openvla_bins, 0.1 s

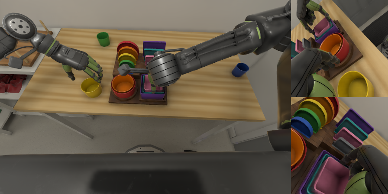R 33 -61 519, 0 48 88, 5 -87 48, 48, tips 14 6 125, 15 94 126, 6 45 63, -10 43 55, -22 42 50. L -241 -75 510, 1 49 87, -100 -6 4, 93, tips 15 7 124, 21 -102 125, 4 -101 125, -12 -102 121, -28 -101 104. Base. Head -1 61. Camera 508, 0 -49 -87

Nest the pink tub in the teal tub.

128 128 128 128 128 128 139 128 128 128 128 128 128 128 128 128 128 128 128 128 128 128 128 128 128 128 128 128 247 128 128 128 128 128 128 128 128 128 128 128 128 128 128 128 128 128 128 128 128
